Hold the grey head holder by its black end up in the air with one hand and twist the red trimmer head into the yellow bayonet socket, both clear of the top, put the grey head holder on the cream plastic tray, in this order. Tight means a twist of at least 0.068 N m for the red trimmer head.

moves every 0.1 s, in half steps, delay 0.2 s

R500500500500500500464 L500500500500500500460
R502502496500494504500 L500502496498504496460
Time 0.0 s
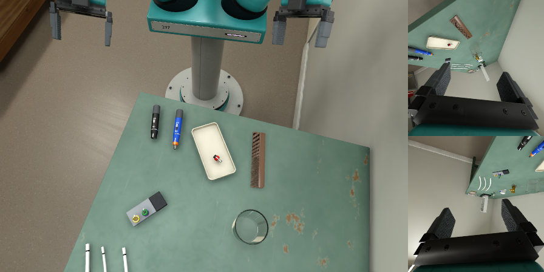C566 R436618360490561422596528510094 L559617358495569428568449447094

R508504490498486512500 L498502492496512490460
R517508479497470524500 L495504484491524480460
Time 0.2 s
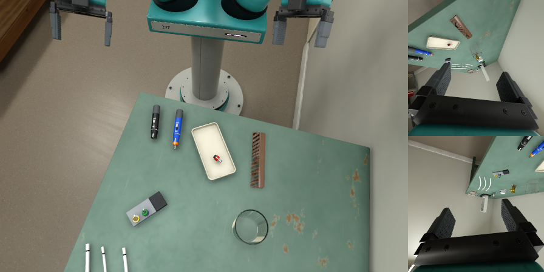C566 R436618360490561422595528510089 L559617358495569428567449447088

R525512467495454538500 L493508476485536467460
R529518459492444546500 L491512470483546459465
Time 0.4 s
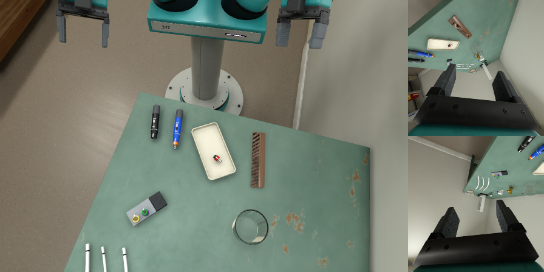C566 R437619358492560420592535517071 L559618357494568427561444444070

R536518457492438550500 L489512466482550455500
R534520455490436552500 L487512466482552455500
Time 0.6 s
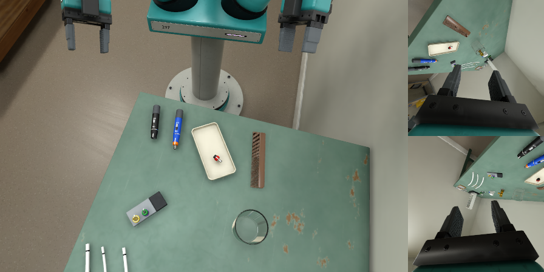C566 R440621354499557418581549533058 L558619354492564424543433439052

R534520457488438552500 L489510468482550455500
R536522457488436552500 L489512466482550455500
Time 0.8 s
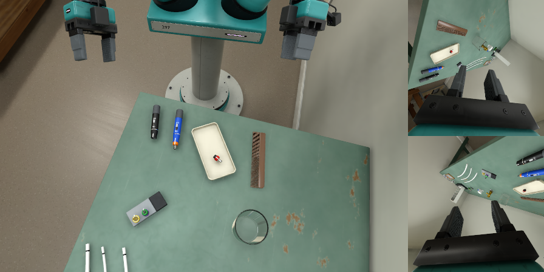C566 R444623349507556417560564548058 L556620350487561421519424438034

R534520457488438550500 L487512468484550455500
R534522457486438550500 L489514468484550455500
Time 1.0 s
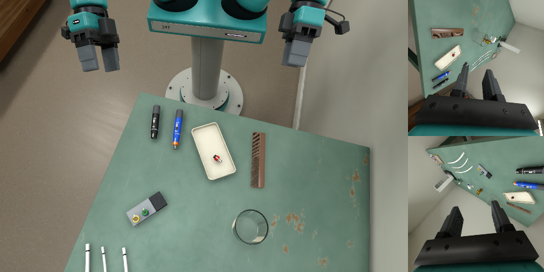C566 R448625344517554418532576557058 L555622346482558420493418443031

R533522459486438550500 L491514468482550455500
R529522459486440550500 L489514470482550457500
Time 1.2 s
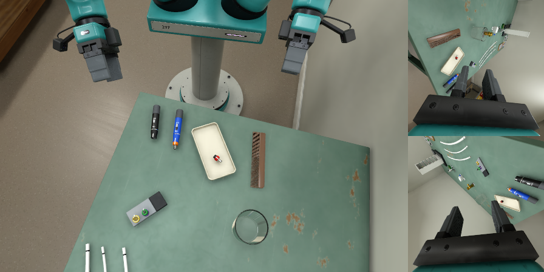C566 R452628339526555421502582557058 L554623343476556421468419452031

R534524457484438549500 L487516470482550455500
R531526459484436549500 L489516468482550455500
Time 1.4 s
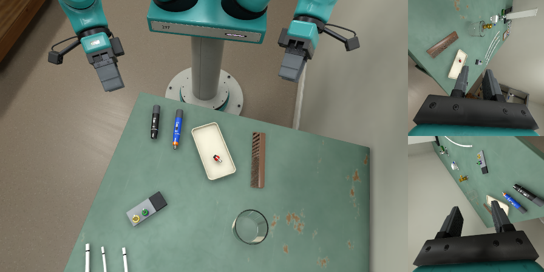C566 R455630335534556425473583550058 L553625339470555422446423466031

R531526459484436549500 L489518468482550455500
R529524459482438549500 L491518472484550455500
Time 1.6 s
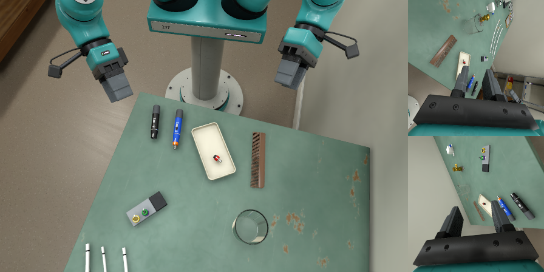C566 R459633330540559430447577535058 L551627336465556425428432483031

R529528459482436549500 L489518470484550453500
R527528461484436547500 L489518472484550455500
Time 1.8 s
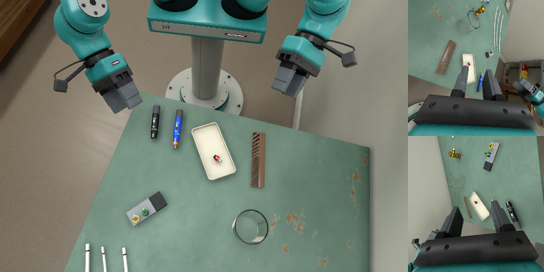C566 R462636326545563437427567515058 L550629332460557428416445503031

R527528459484438547500 L491520472484550455500
R527528459484436549500 L493522472484552453500
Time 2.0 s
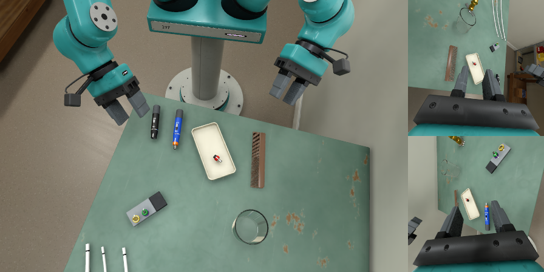C566 R465639321547568444415552491058 L549631329457560433411461523031

R523528461484438549500 L493520472484550455500
R523532459486436550500 L493524472484552455500
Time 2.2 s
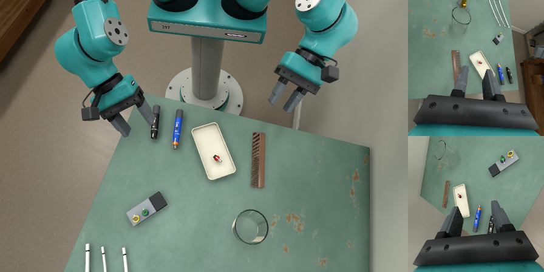C566 R469642317547574452412534467058 L548633326455564438412479542031

R523532459488436550500 L493524472484552453500
R521532461490440548500 L495524474486550453500
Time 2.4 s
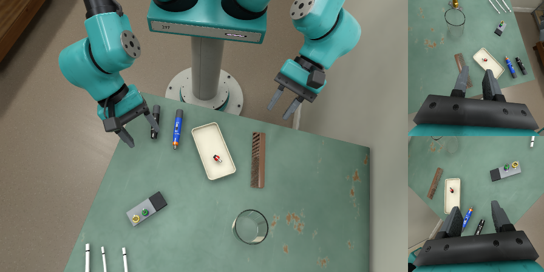C566 R471645312543580458419515444058 L547636323454568443420497560031

R519532459490440550500 L495524474488552454500
R517532459492440550500 L495524474488552456500
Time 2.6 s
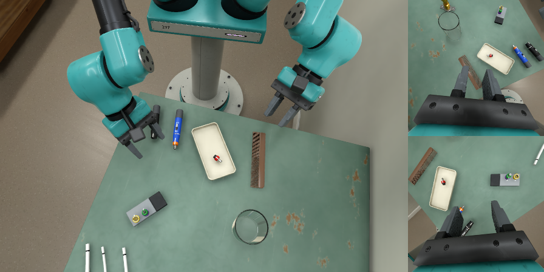C566 R474649308537586465433498425058 L547638320456573448435514575031

R517534459494440550500 L495526474488552454500
R516536459496440552500 L497528474488552454500
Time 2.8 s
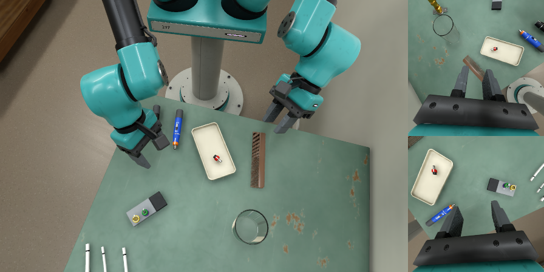C566 R476652303528591469454484413058 L546641317459579453455527585031

R514536458498442552500 L497528476490554454500
R511538460502444552500 L499528476492554452500
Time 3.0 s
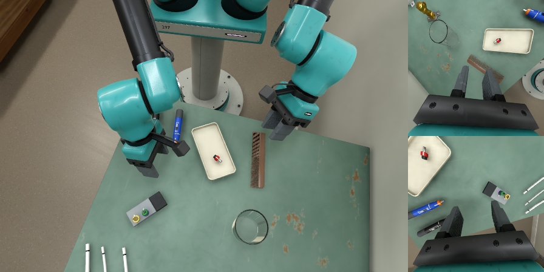C566 R477656298516595473479476405058 L546644314465583457479537590031

R507538460504446552500 L499530478492552452500
R505540462506450550500 L501530478494548454500
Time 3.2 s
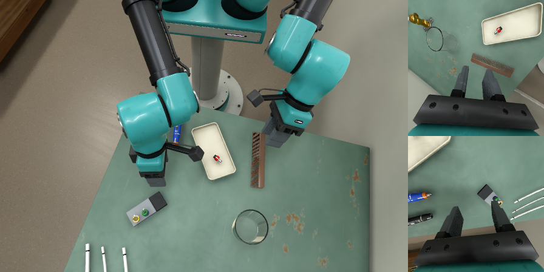C566 R479660294503597475506475403058 L545647311472588461506542591031

R501544464506454548500 L501530478496548456500
R495542470506464542500 L501530482497540464500
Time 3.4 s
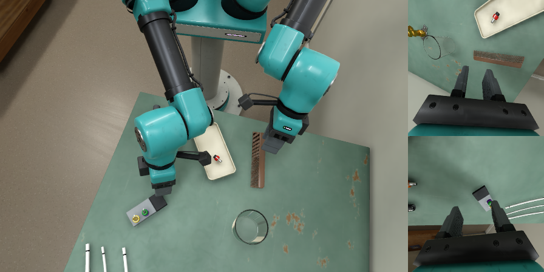C566 R480664289488596476531481407058 L545651309481591464531541586031

R493538478507474532500 L500526488499530472500
R493530486505484520500 L500520492501518482500
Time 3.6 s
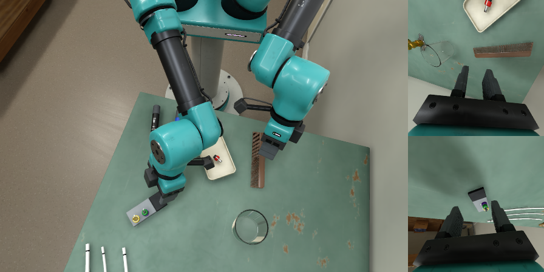C566 R480669286475594476548490413058 L546654306489593465552535578031

R494520492 L500512494500508492500
R496510496500500502500 L500506498
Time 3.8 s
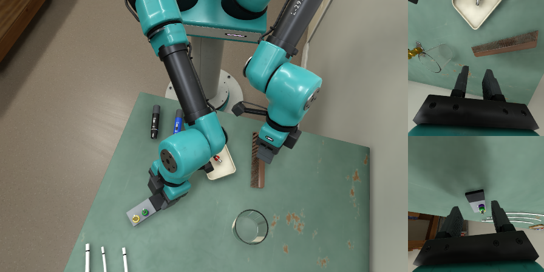C566 R479673284467591476556498417058 L546657305495594466563530572031

hold
L500500500
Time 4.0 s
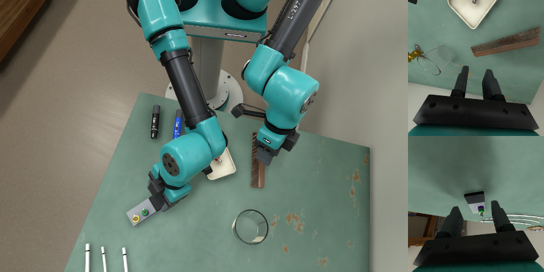C566 R478674283466591476557500418058 L546658305496594466565528571031

hold
hold
hold
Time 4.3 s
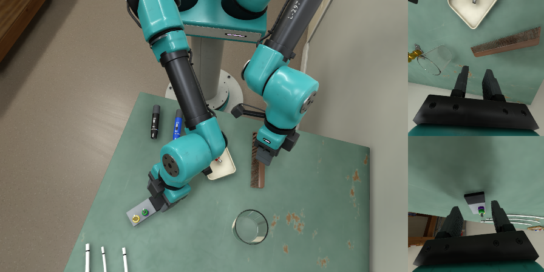C566 R478674283465591476557500418058 L546658305496594466565528571031

hold
R498504498
R496510498
R492520496
R488526494
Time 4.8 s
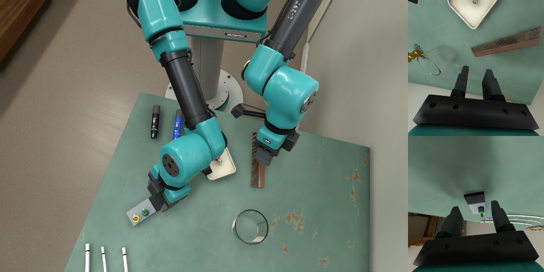C566 R478675283465591476557500418058 L546658305496594466565528571031

R488528494
R490524496
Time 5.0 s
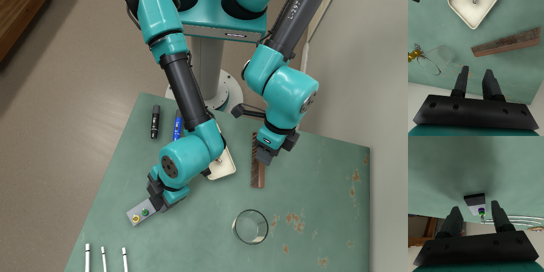C566 R477677282466591476557500418058 L546658305496594466565529571031

R494518496
R496510496
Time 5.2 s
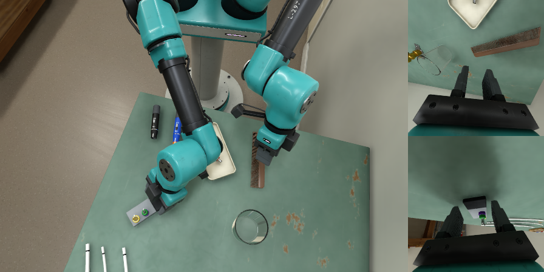C566 R476680281466591476557500418058 L546658305496594466565529571031

R498504498
hold
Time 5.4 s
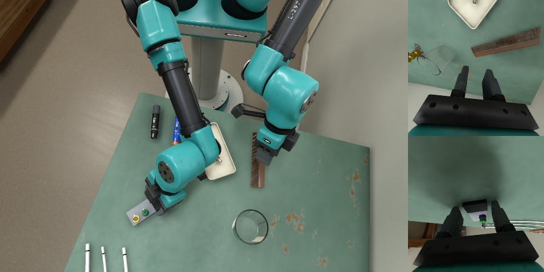C566 R475682281465591476557500418058 L546658305496594466565528571031

R500502500500500500460
R500500500500500500460
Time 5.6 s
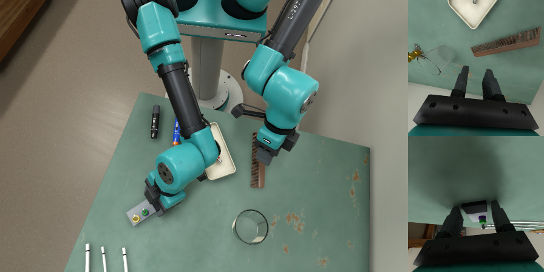C566 R475683281465591476557500418058 L546658305496594466565528571031

R500500500500500500460
R500500500500500500460
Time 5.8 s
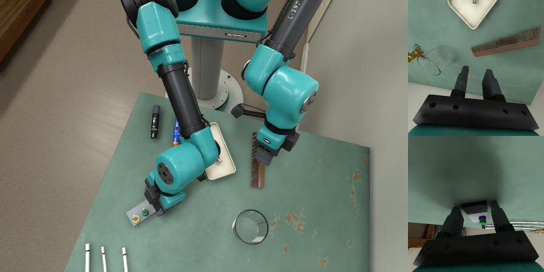C566 R475683281465591476557500418052 L546658305496594466565528571031

R500500500500500500490
R500500500500500500490
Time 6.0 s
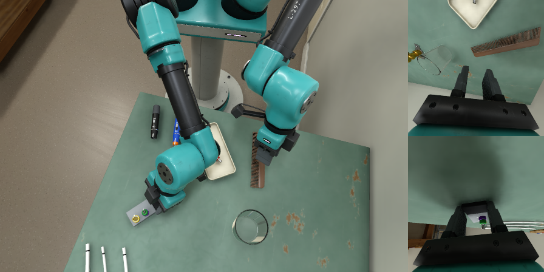C566 R475683281465591476557500418043 L546658305496594466565528571031

R500500500500500500490
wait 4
R500490500
R500480500
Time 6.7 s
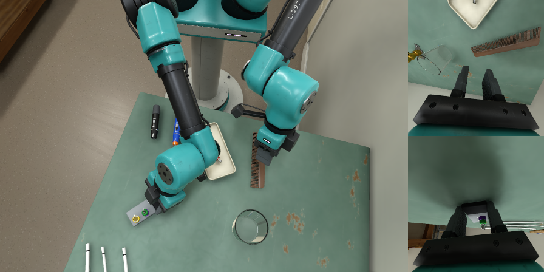C566 R475683281465591476557500418043 L546658305496594466565528571031

R500470500
R500462500500502500500
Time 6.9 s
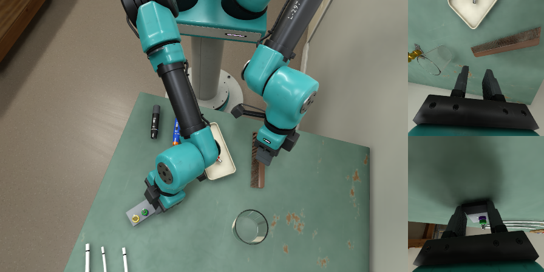C566 R475681281466591476557500418043 L546658305496594466565528571031

R500458500498508494500
R502460500495516486500
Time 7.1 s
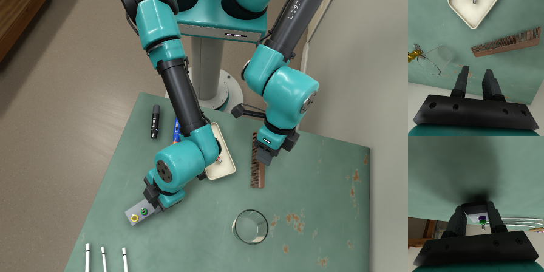C566 R475678281466591476557500418043 L546658305496594466565528571031

R504460502491532472500
R508462502489546460500
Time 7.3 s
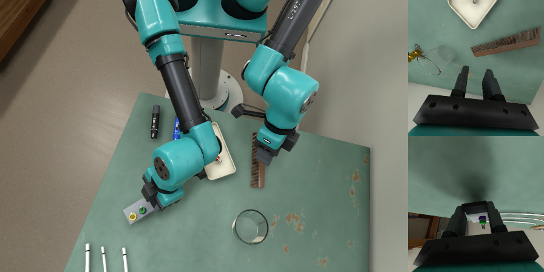C566 R475673281468592476553497415043 L546658305496594466565528571031

R508466502492552454500
R506468504492556450500
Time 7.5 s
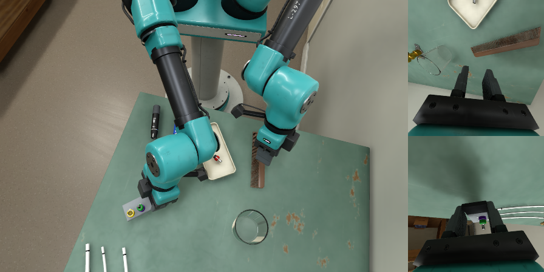C566 R475669281476594477539488409043 L546658305496594466565528571031

R506470506496556450500
R506470508500556450500
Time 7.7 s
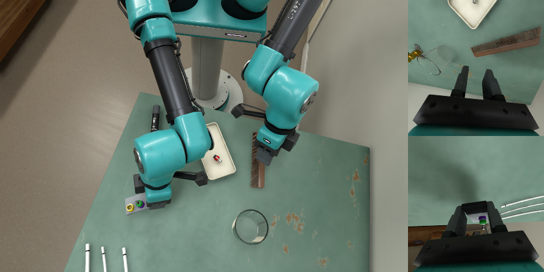C566 R476665281489597477517479404043 L546658305496594466565529571031

R508470508502556450500
R506468508504556448500
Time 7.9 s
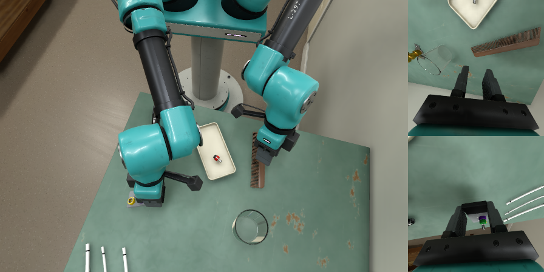C566 R477662282503597477491477403043 L546658305496594466565529571031

R506468508508554448500
R506468510512552450500 L498500500
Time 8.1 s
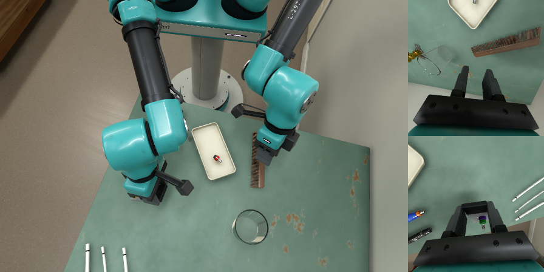C566 R478659283517595475466482408043 L546658305496594466565529571031

R506468512516552449500 L490504502502500498500
R504468510518552449500 L480510503506500498500
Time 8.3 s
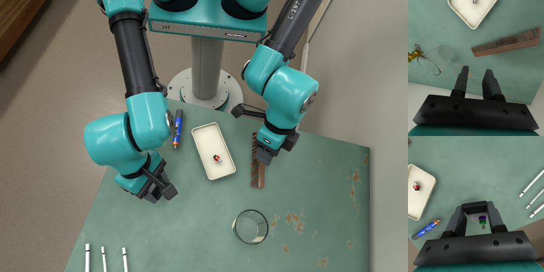C566 R478655284530592474445494416043 L546658305496594466565529571031

R504468510522552449500 L464518505510500498500
R506468512524550447500 L450526508514500497500
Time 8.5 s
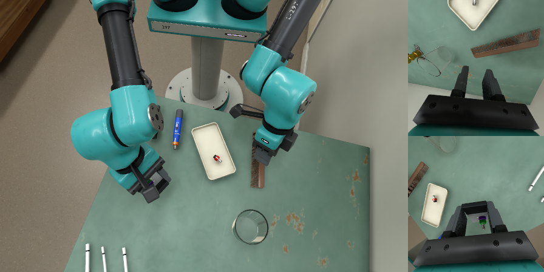C566 R479652285542586472430511429043 L544659305496594467565527571031

R502468512526550447500 L440534510516500497500
R501468514528548447500 L436536512516498497500
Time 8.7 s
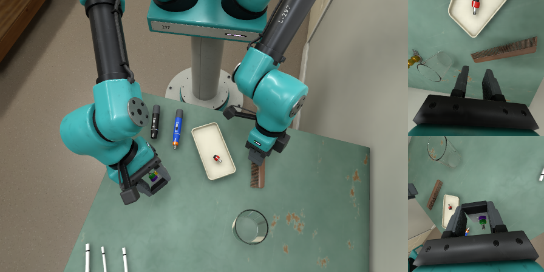C566 R480648286553579470422531446043 L540661306497596471565524572031

R503468514530544449500 L440538510516498497500
R502470512530542451500 L442542510516500497500
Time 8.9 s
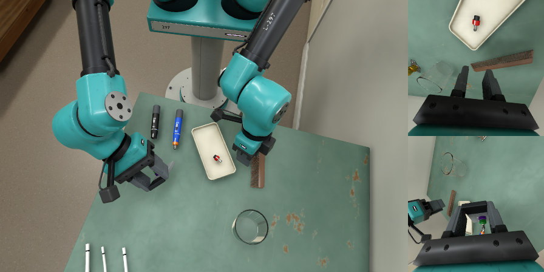C566 R480644288562571466422551465043 L533665307498597477565518574031

R502474510525534459500 L456544508514500497500
R500478510521524467500 L466540507512500496500
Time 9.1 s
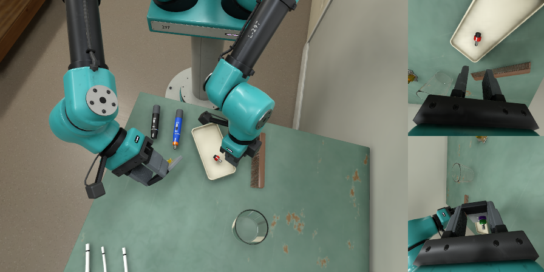C566 R480641289569562463429569485043 L526669308500599484565513575031

R500484508513514480500 L482530503508500498500
R500492506506506490500 L492518502504500500500
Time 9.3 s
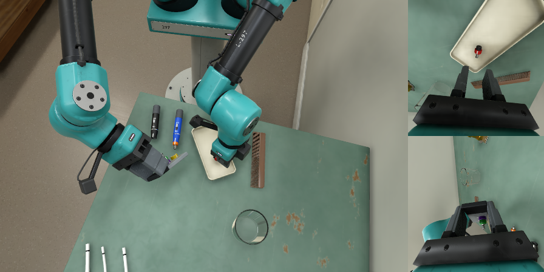C566 R481638290573555459439579499043 L522674309501599489565508576031

R502496502502502496500 L498508500
hold
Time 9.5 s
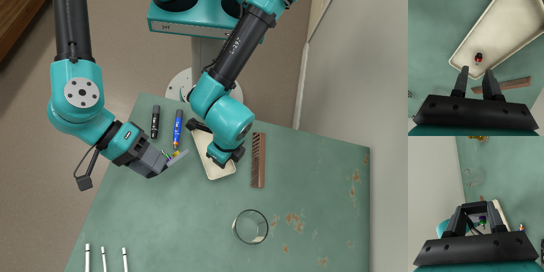C566 R481637291574553458444583505043 L520677309502600491565506576031

hold
hold
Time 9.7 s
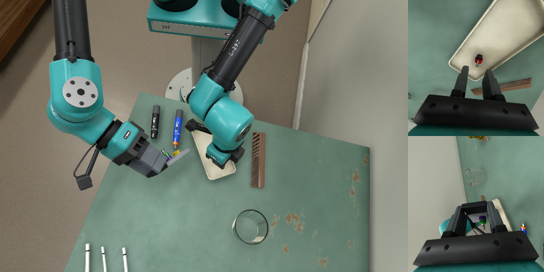C566 R481636291575552458445583506043 L520677309502600492565505576031

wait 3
L500500500500500500491
hold
L500502500
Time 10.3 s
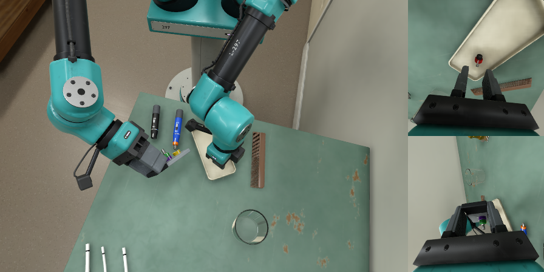C566 R481636291575552458445583506043 L520677309502600491565505576031

L500506502
L498514502500502500500
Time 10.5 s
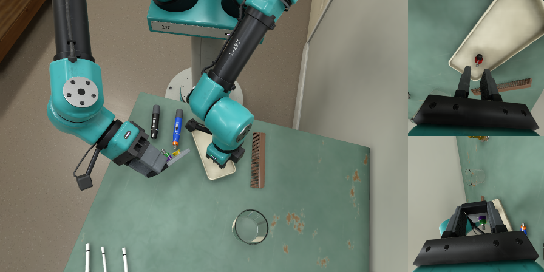C566 R481636291575552458445583506043 L520677309502600491565505576022

L498522502
L498526502
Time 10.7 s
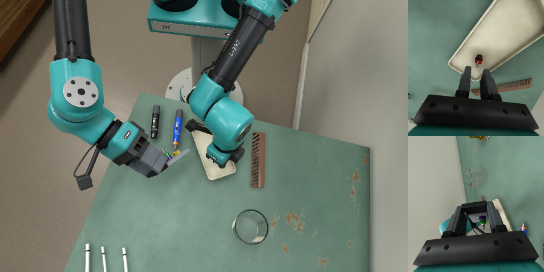C566 R481636291575552458445583506043 L520678310502600491565506576022

L498526500
L500520498
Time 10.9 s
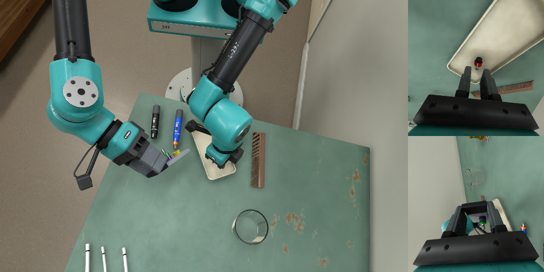C566 R481636291575552458445583506043 L519680310501600492566505575022

L502512498
L500506500
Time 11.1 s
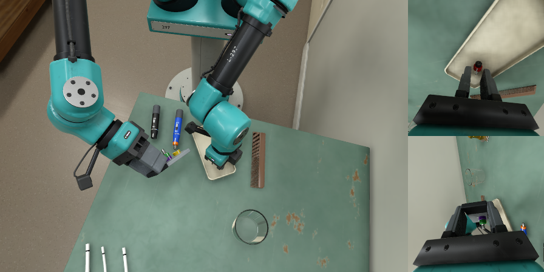C566 R481636291575552458445583506043 L519683310501600491566505575022

hold
hold
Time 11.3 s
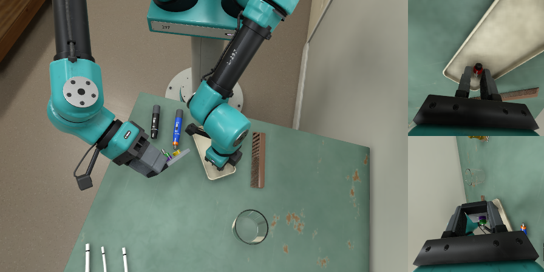C566 R481636291575552458445583506043 L519685310501600491566505575022

L500498500500500500479
hold
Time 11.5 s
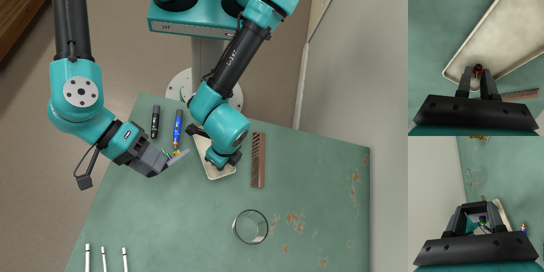C566 R481636291575552458445583506043 L519685310501600491566505575022

L500500500
hold
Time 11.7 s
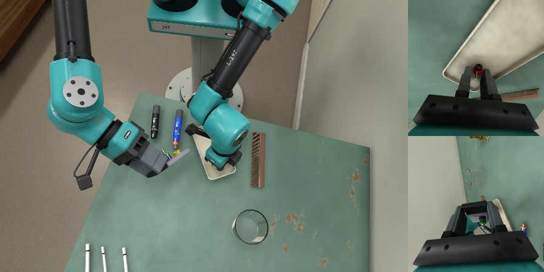C566 R481636291575552458445583506043 L519685310501600491566505575020

hold
hold
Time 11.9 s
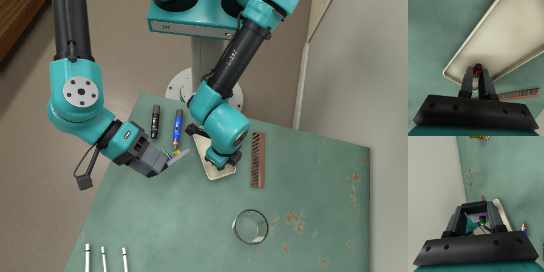C566 R481636291575552458445583506043 L519685310501600491566505575015

L500492500
L500482500
L500470500
